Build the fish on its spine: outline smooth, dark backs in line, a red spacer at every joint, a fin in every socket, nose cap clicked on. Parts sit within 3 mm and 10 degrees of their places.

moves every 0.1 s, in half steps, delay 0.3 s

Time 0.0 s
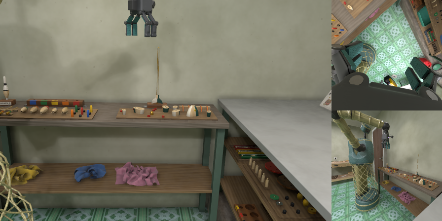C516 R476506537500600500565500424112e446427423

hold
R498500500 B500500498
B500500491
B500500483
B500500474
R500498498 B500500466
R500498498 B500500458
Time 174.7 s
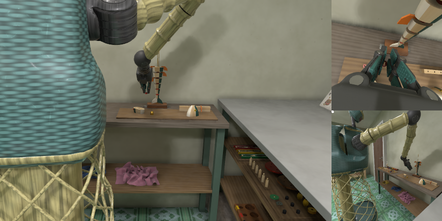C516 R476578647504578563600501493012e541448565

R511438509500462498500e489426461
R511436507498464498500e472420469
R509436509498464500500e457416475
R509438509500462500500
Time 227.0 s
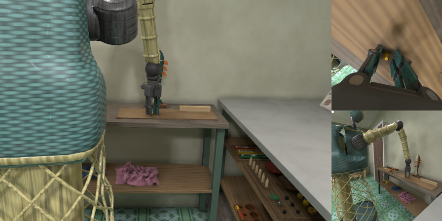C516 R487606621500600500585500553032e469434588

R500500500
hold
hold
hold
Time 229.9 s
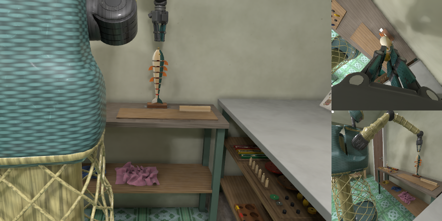C516 R493511668500600500585500553014e454403566

R500500500
hold
hold
R496512497
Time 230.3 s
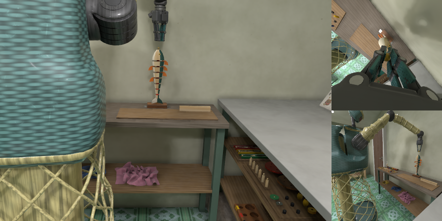C516 R493511669500600500585500553014e454404567

R491528495
R494538497
R496538498
R498530500
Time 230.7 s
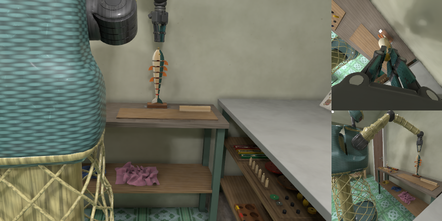C516 R492513669500600500585500553014e454404567

R500518500
R500508498
hold
hold
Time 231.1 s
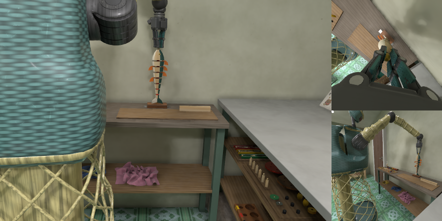C516 R492520669500600500585500553014e454407570

hold
R498510500
R498518500
R500524500
R500532500
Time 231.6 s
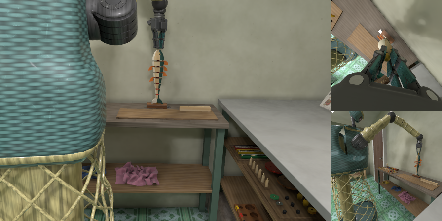C516 R492521669500600500585500553014e454407570

hold
hold
R500524500
hold
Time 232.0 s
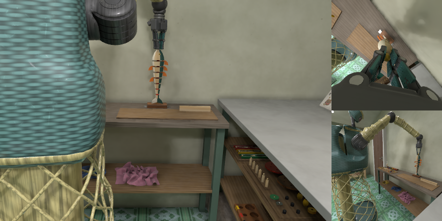C516 R492522669500600501585499553014e454408571

R500522500
R500516500
R500508500e492506503
R498502500
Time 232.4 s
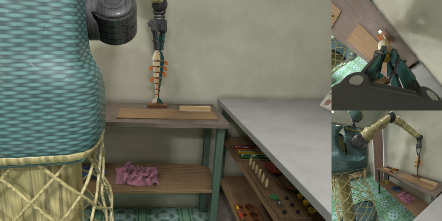C516 R492523669500600501585500553013e454408571

R498496500
hold
hold
R500496500500500500510
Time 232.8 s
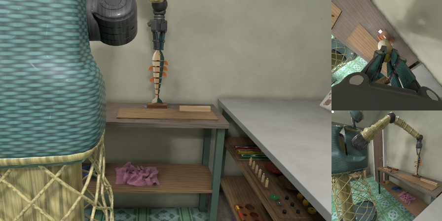C516 R492523669500600500585500553013e453408570

R500498500500500500517
hold
R498500500
R498484500
R498462498
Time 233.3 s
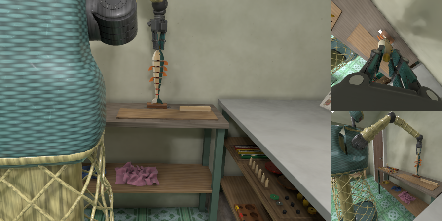C516 R492522669500600500585500553023e453408570

R498444496
R491436493500500500503
R472448481
R448462468500500500503e455468465
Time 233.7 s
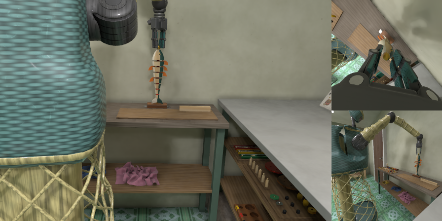C516 R491519669500600500585500553030e453407569

R428476456
R418482452500500500503
R423488451498500500500
R436492457
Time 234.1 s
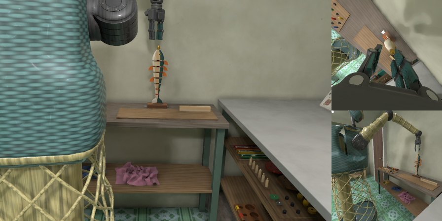C516 R486508665499600501585500553036e448400562

R454494471
R470494482e474494483
R483498490e483498492
hold
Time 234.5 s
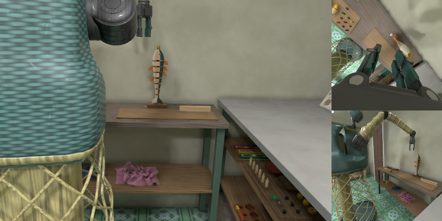C516 R469505655500600500585500553039e437393553

hold
hold
hold
hold
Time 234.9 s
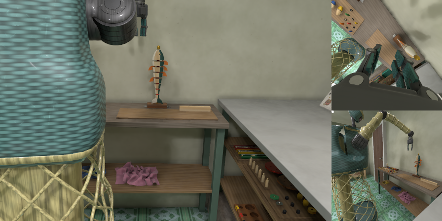C516 R465504652500600500585500553039e433392550

hold
hold
hold
hold
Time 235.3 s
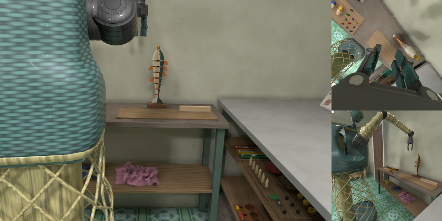C516 R465504652500600500585500553039e433392550

hold
hold
hold
hold
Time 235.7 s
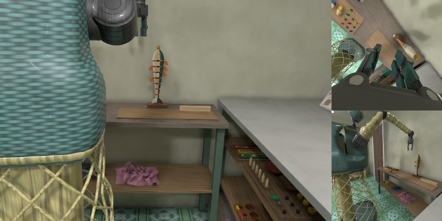C516 R465504653499600500585500553039e433392550

hold
hold
hold
hold
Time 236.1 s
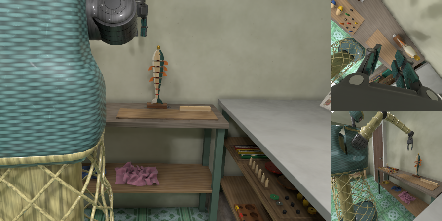C516 R465504652499600500585500553039e433392550

done
